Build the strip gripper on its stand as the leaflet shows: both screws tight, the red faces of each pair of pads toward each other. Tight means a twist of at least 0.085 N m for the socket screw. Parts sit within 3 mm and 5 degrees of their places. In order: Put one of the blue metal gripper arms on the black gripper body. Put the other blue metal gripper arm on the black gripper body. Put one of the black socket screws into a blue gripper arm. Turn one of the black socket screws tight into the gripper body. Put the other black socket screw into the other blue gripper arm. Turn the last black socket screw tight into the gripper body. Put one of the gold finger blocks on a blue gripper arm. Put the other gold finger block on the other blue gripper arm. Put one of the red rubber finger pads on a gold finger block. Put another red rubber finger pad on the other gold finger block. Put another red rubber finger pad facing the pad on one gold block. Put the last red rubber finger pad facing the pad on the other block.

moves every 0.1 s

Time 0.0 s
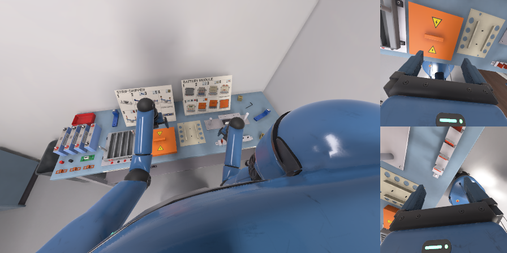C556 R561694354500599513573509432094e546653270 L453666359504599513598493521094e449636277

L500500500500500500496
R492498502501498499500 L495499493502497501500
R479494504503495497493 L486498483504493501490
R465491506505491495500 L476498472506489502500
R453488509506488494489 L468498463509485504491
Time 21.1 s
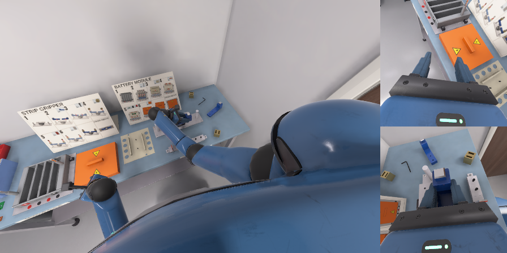C556 R498669383574559532539500408036e509636306 L385659275427567514519500598059e458649200

R525501538
R525502538
R524502538
R522502535
R513500521
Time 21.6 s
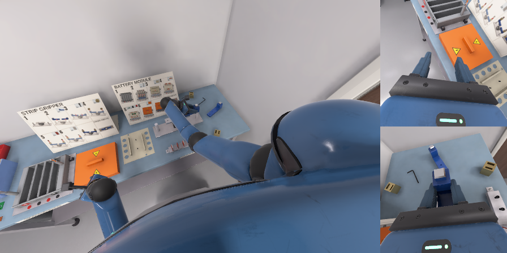C556 R511671403575559531539500408036e511630318 L385659275427567514519500598059e458649199

R504499507500500501500
hold
hold
hold
hold
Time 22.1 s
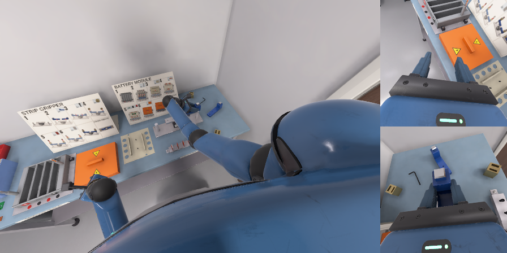C556 R513671406574559531539500408036e512629320 L385659275427567514519500598059e458649199

R500500500
R500501500
R500502499
R499503499
R499504499
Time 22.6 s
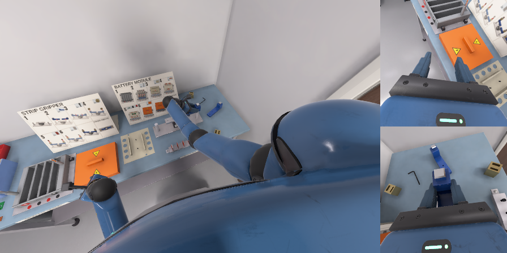C556 R512673406574560531539500408036e512629320 L385659275427567514519500598059e458649199

R500504499
R500505499
R499505500
R499503500
hold
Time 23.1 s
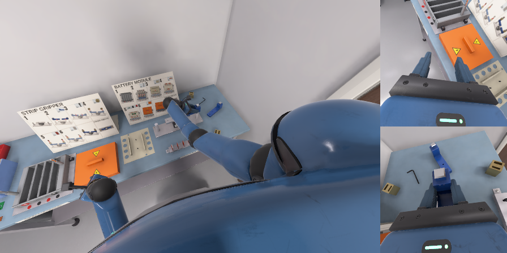C556 R513675406574559532539500408036e512628320 L385659275427567514519500598059e458649199

hold
hold
hold
R500500499500500500514
hold
hold
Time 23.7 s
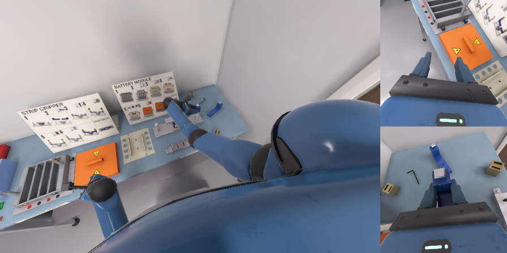C556 R513675406575559532539500408041e512628320 L385659275427567514519500598059e458649199

R500500499499500501500
R500500500
hold
hold
hold
R488489495
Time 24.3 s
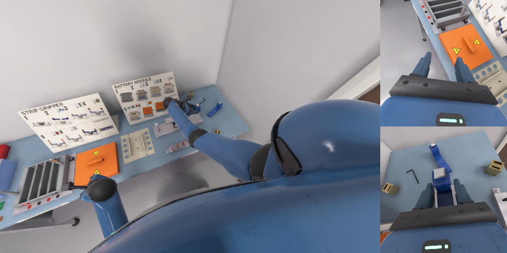C556 R512675405574559531539500408050e512628321 L385659275427567514519500598059e458649199

R479476491500499500503
R489463497500497501500
R509457506500494501507
R531467516500492501500
R547484523499492501505
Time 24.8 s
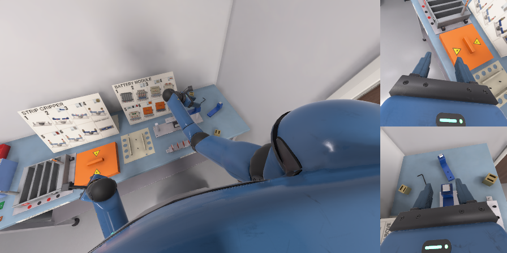C556 R516657408569561538548500412059e514632318 L385659276427567514519499598059e458649200

R553497528499492501500
R553506528499492500500
R549517526499492500500
R546526524500492501503
R542532521500492501500
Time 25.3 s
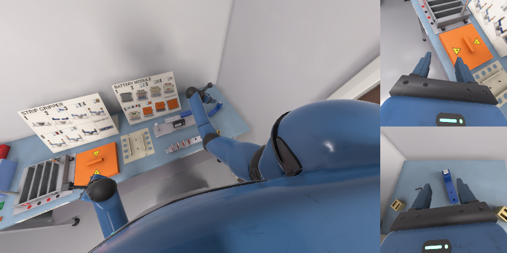C556 R543665423562563547560500420062e528636319 L385659275427567514519500598059e458649199

R538536519500492501500
R531535516500493501500
R524531513500494501500
R517523510500495501500
R512516507
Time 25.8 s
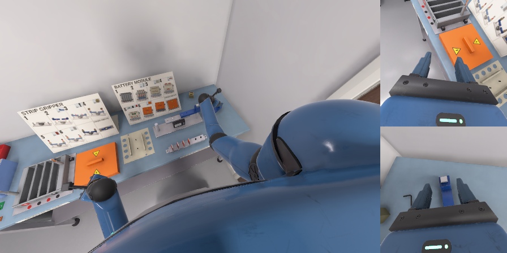C556 R557681430556564553568500427062e536636320 L385659275427567514519500598059e458649199

R506509503500498500500
hold
hold
hold
hold
R502509502
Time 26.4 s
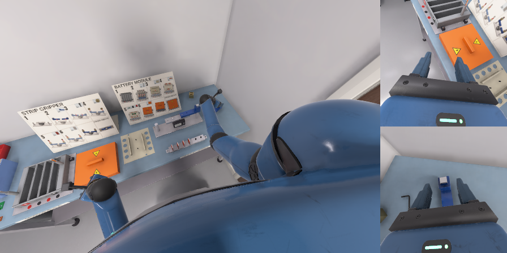C556 R558682430555564553569500428062e537636321 L385659275427567514519500598059e458649200

R504518504
R505525505
R505529505500500501484
R504526504
R503520502
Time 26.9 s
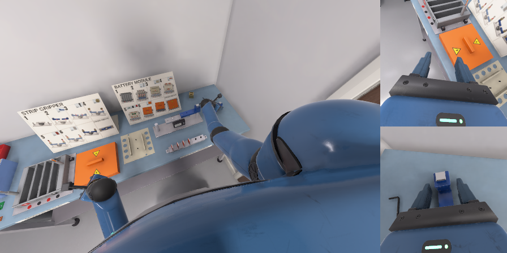C556 R560695433555564553569500428062e538631327 L385659275427567514519500598059e458649199

R501511500
R500503500
hold
R500499500500500500460
R500500500500500500460
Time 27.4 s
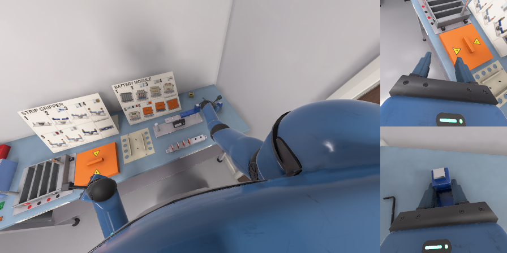C556 R560698433555564553569500428036e538630329 L385659275427567514519500598059e458649200

R500500500500500500464
hold
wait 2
R500494500
R500488499500501501500
R500480495502503507500
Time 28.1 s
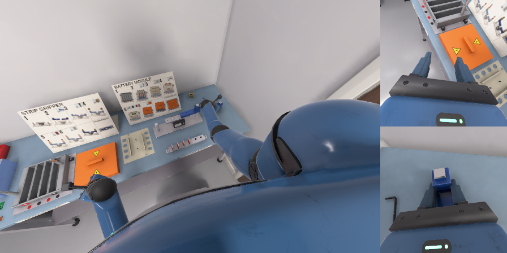C556 R560696433555565553569501428036e538631327 L385659275427567514519500598059e458649199

R500473488504505514500
R499470483505508520500
R499470481506512524500
R498472481506516526500
R497475482506519526500
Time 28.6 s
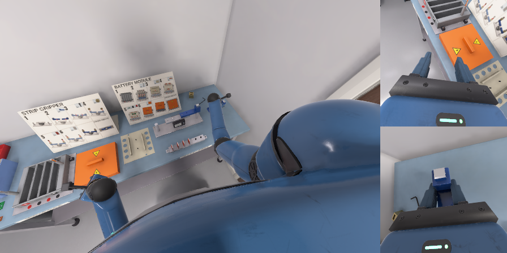C556 R560682424537578551548531418036e542640315 L385659275427567514519500598059e458649200

R494478483505522525500
R491482482504524525500
R487484482502525524500
R484487481501526523500
R481489481500527523500
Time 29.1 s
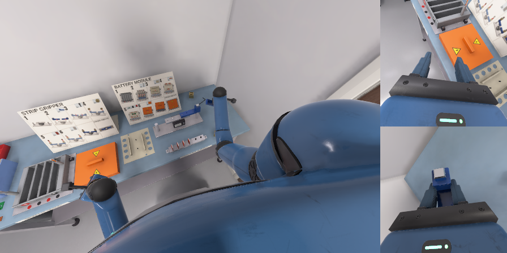C556 R554673414520588544490546412036e544642311 L385659275427567514519500598059e458649199

R479492481498527523500
R476494481497526522500
R474496481495526522500
R471497480494525521500
R468497479493524521500
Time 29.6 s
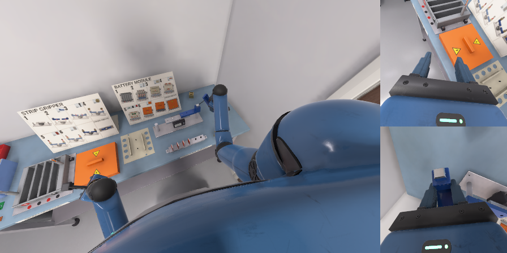C556 R541670404501595532435525428036e543643310 L385659275427567514519500598059e458649199

R466499478491524521500
R466499478489524520500
R466499479488524518500
R466499480487524517500
R465499481485524517500
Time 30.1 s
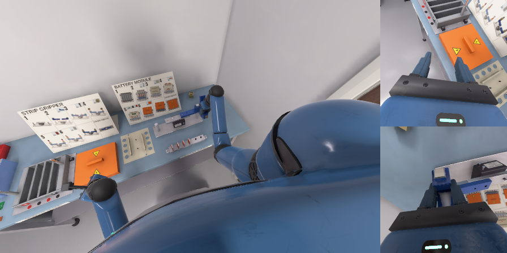C556 R522670392478596517408485464036e542644308 L385659275427567514519500598059e458649199

R466498483484525516500
R467498484483525514500
R468498485482525513500
R468498487481526512500
R468498488481526510500
